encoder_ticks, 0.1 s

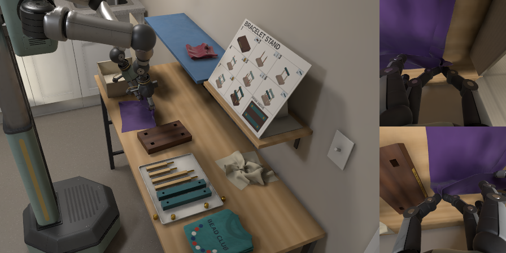R joints 83 24 -123 99 -48 -21 72, 492 -105 118, 18 6 -98, 2 100 7, 1, tips 0 -12 145, 23 77 145, 0 7 145, -23 77 145. L joints 65 25 -106 100 -60 -54 62, 493 97 110, 45 6 -89, 8 99 11, 0, tips 0 7 146, 23 -78 145, 0 -10 147, -23 -80 145. Torso joints 934. Base. Camera 81 -1495 1113, 33 72 -61, 92 -39 3
2988,2320,644,3169,1504,1814,2872,1,0,-12,145,23,77,145,0,7,145,-23,77,145,2782,2334,841,3191,1369,1435,2753,0,0,7,146,23,-78,145,0,-10,147,-23,-80,145,934,0,0,2048

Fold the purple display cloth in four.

2989,2316,645,3172,1494,1809,2885,0,0,-5,141,23,77,145,0,-3,141,-23,77,145,2783,2338,843,3198,1362,1433,2758,0,0,-6,139,23,-78,145,0,10,139,-23,-79,145,934,0,0,2048
